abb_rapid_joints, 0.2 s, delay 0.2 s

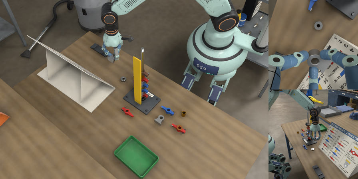R joints 49 28 94 10 52 -48, 328 -396 175, 0 1 -100, 99 -13 0, 25, tips 0 -18 146, 19 11 146, -19 12 146. Torso joints 205. Base. Camera 1076 217 1171, -49 -33 -80, -53 85 -2
MoveAbsJ [49.3,28.3,93.5,10.1,52.1,-47.7], vmax, fine, tool0;
g_MoveTo 25.4;
Set_thumb [0.0,-18.2,145.7];
Set_index [18.6,11.4,146.4];
Set_middle [-18.7,11.6,146.1];
Set_torso [205.0];
Set_base [0.0,0.0,0.0];

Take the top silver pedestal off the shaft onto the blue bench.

MoveAbsJ [51.2,39.3,91.1,11.7,43.6,-51.8], vmax, fine, tool0;
g_MoveTo 10.1;
Set_thumb [-1.0,-17.2,145.5];
Set_index [6.8,9.0,142.0];
Set_middle [-6.9,9.5,141.3];
Set_base [-0.2,0.1,0.0];
